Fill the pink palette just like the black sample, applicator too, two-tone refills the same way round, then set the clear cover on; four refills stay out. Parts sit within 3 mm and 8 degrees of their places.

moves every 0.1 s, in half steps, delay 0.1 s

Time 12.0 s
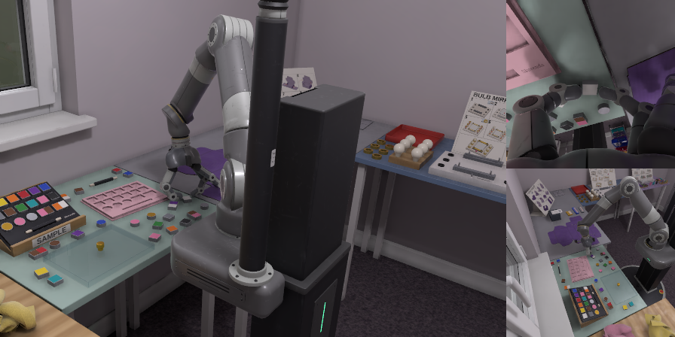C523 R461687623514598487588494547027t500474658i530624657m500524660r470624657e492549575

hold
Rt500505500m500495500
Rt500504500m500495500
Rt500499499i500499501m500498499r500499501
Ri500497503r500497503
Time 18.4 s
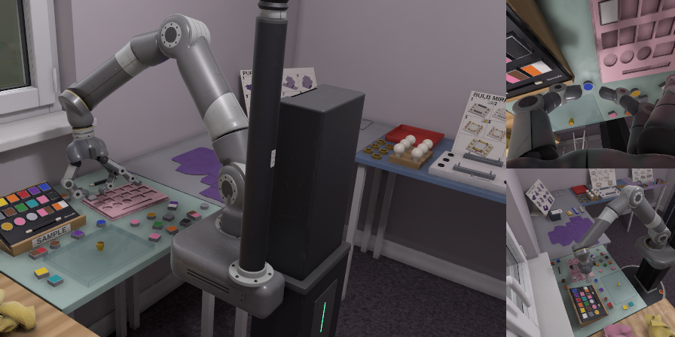C523 R397670582514599490583494555027t500474658i530625656m500524660r470625657e465548559

R501496430498534499500
R499498433498534499500
R495500436498534499500
R494502437500534500500
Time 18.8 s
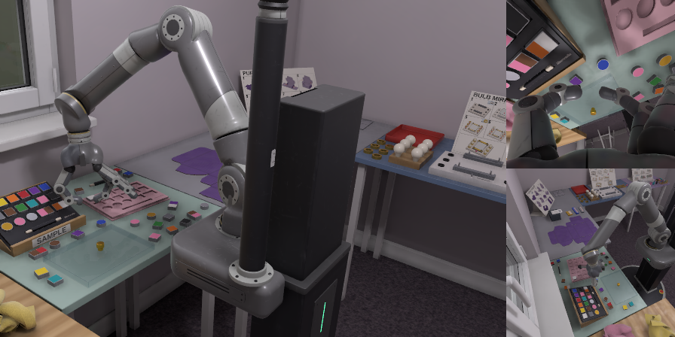C523 R398668567511598486595494531027t500474658i530625657m500524660r470625657e466543552

R494502437500534500500
R494504437499534502500
R491506440499534502500
R491508440498534499500e497494482
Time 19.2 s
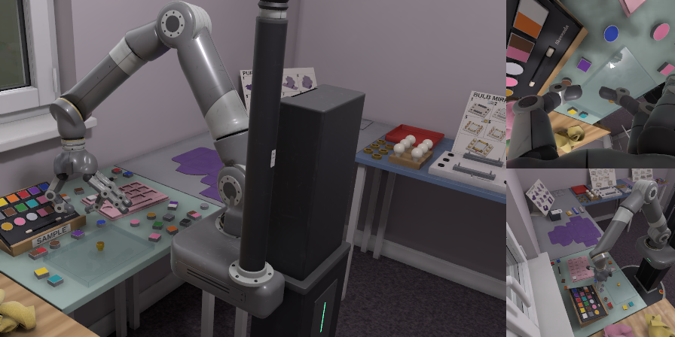C523 R396669553507598484600494505027t500474658i530625657m500524660r470625657e466540545

R489508439498534499500e497494482
R488510440499534502500e494492472
R489512441500534500500e489490458
R489514439500534500500e485492448
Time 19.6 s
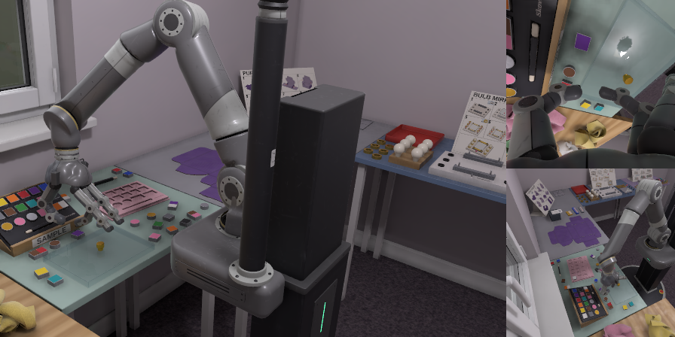C523 R394671539502598482597494478027t500474658i530625657m500524660r470625657e465538540

R488514440500532500500e485492441
R490512451500526500500e484494436
R492510460499520502500e483496433
R492510464499518502500e483498433
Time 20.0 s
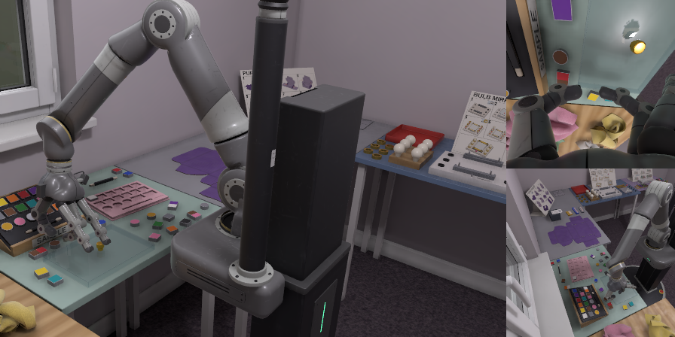C523 R391674527498598482589493455027t500474658i530625657m500524660r470625657e461537527

R492512464502518501500e484502431
R492514460500518500500e485506429
R492516457500518500500e484510428
R492516460502516501500e485512429
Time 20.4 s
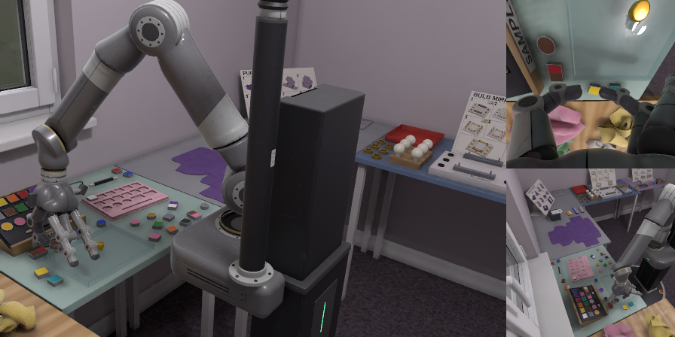C523 R389677519495598482582493443027t500474658i530625657m500524660r470625657e458537512

R493514465502512501500e490510444
R496512472500508500500e493510462
R500508486e496506481
hold
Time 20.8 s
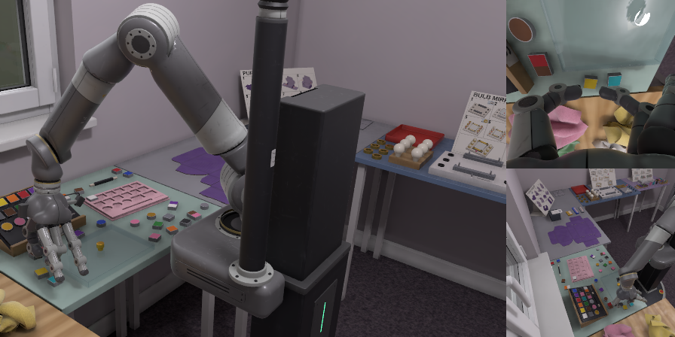C523 R387680511493598483576494435027t500474658i530625657m500524660r470625657e455540500

hold
hold
R498508499
R498516496e488510490
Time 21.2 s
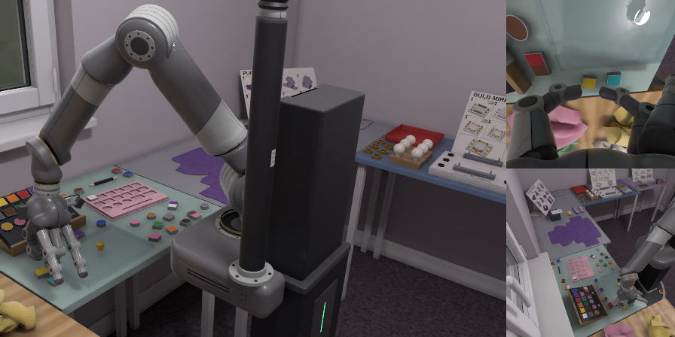C523 R388681510493598483576494435027t500474658i530625657m500524660r470625657e455540499

R498522496e485514483
R496522495e483514485
R497518498e487512487
R498512499e493508489
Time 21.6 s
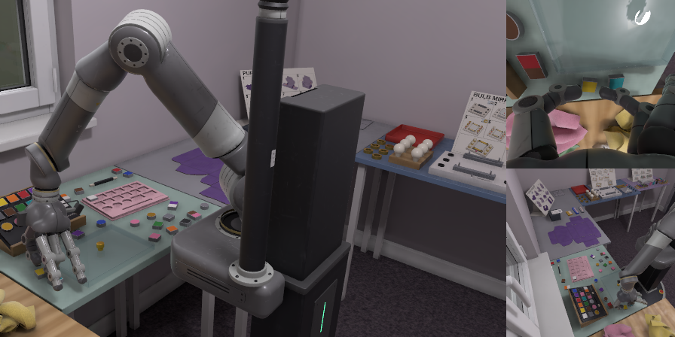C523 R387685509494598483576494435027t500474658i530625657m500524660r470625657e451543496

Re497504493
hold
hold
Rt500504500m500496500
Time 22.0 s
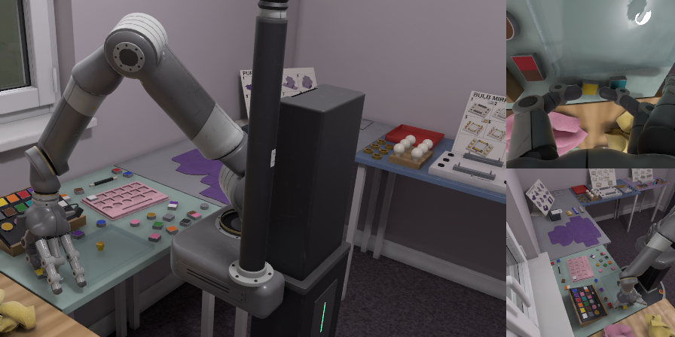C523 R387687509493598483576494435027t500474658i530625657m500524660r470625657e450544495

Rt500505500m500495500
Rm500495500e499502490
Rt500503500m500495500
Rt500498500m500499500
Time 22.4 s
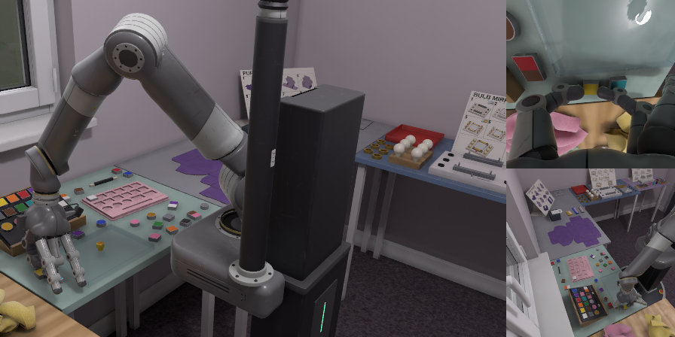C523 R387686509493598483576494435019t500478658i530625657m500520661r470625657e450544494

Rt500499499i500497502m500498498r500497502
Rt500501499i500496504m500497498r500496504
Ri500495504m500498499r500496504
Rr500496503
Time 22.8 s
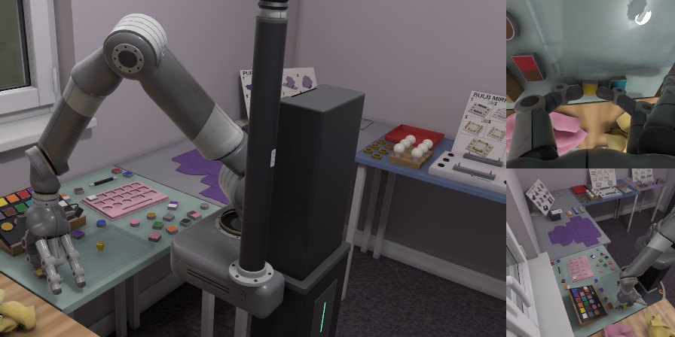C523 R387687509493598483576494435019t500476658i530622659m500519660r470623659e450544494

Ri500497502r500499501
Ri500499501r500499500
Rr500498501
R500498500
R501494503e503500488
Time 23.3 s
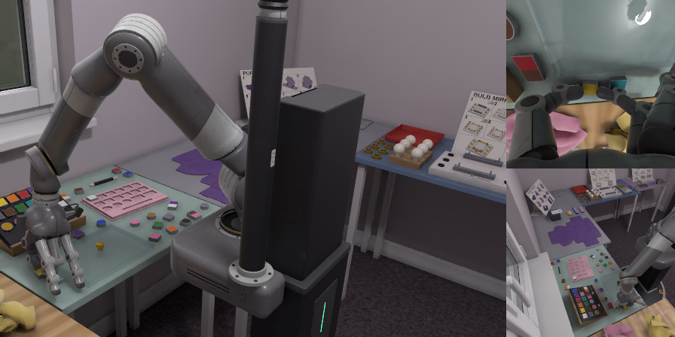C523 R387686509493598483576494435019t500477658i530618662m500519660r470618662e450544494

R502482504e509498478
R503474511e514496478
R506474544e507496497
R510480577e498496522
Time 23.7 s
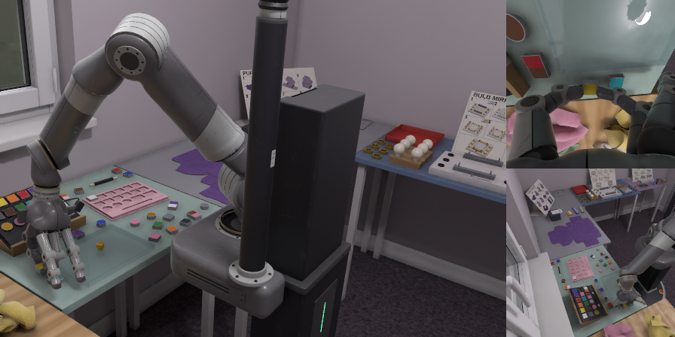C523 R387682511493598483576494435019t500477658i530618662m500519660r470617662e452544490

R514482598
R516484607500498500500
R515486608
R515486608
